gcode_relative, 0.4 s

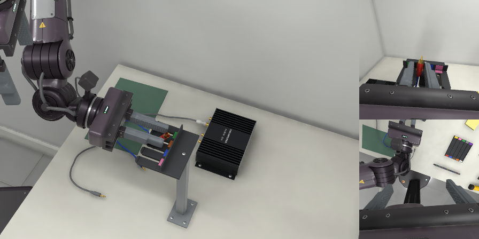R 360 -109 472, 0 0 -100, 0 -100 0, 110. L 565 -101 270, 94 -31 -16, -33 -94 -5, 21. Base. Camera 564 -569 939, 5 60 -80, 100 -6 2

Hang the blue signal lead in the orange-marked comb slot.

T2 G91 G1 X-36.1 Y10.8 Z7.9 A0.0 B0.0 C0.0 S49.7
